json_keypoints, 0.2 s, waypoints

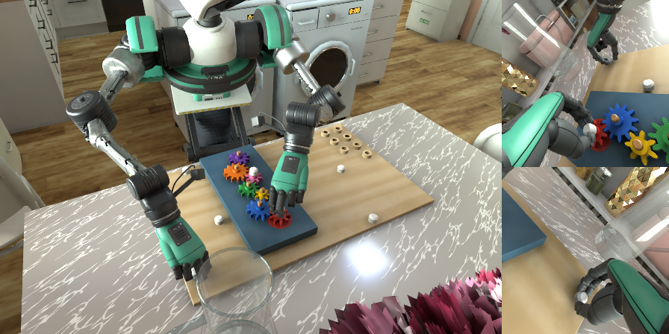R 734 -171 799, 0 0 -100, 90 43 0, 15, tips 15 31 125, 24 60 126, 6 60 126, -10 40 65, -21 39 59. L 652 48 850, 4 -1 -100, -82 57 -4, 13, tips 15 -32 124, 25 -60 125, 7 -60 125, -10 -43 55, -22 -42 51. Base. Camera 1172 -166 1447, -74 20 -65, 27 96 0
{"right": {"points": [733.6, -171.0, 919.3, 718.1, -178.1, 799.3, 749.3, -163.2, 799.3], "thumb": [15.1, 30.6, 124.6], "index": [23.8, 60.0, 125.7], "middle": [5.9, 60.3, 125.8], "ring": [-9.7, 40.4, 65.2], "little": [-21.5, 39.2, 59.0]}, "left": {"points": [647.9, 48.7, 970.3, 639.1, 57.1, 849.8, 665.9, 38.5, 851.0], "thumb": [15.2, -32.4, 123.6], "index": [24.6, -60.0, 125.1], "middle": [6.8, -60.0, 124.8], "ring": [-10.1, -42.8, 55.4], "little": [-22.1, -42.5, 50.5]}, "base": [0.0, 0.0, 0.000]}

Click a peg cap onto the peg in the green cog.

{"right": {"points": [735.6, -170.9, 918.2, 726.5, -174.9, 798.2, 744.5, -166.3, 798.2], "thumb": [19.1, 63.6, 109.7], "index": [20.8, 44.0, 118.7], "middle": [4.9, 45.3, 117.8], "ring": [-9.7, 40.4, 62.7], "little": [-20.5, 39.2, 56.0]}, "left": {"points": [650.0, 48.8, 970.9, 644.6, 54.5, 850.7, 661.0, 43.1, 851.1], "thumb": [18.4, -63.2, 110.6], "index": [21.3, -44.9, 119.8], "middle": [5.4, -45.4, 117.8], "ring": [-10.1, -42.7, 55.5], "little": [-21.5, -42.0, 50.9]}, "base": [0.0, 0.1, 0.000]}
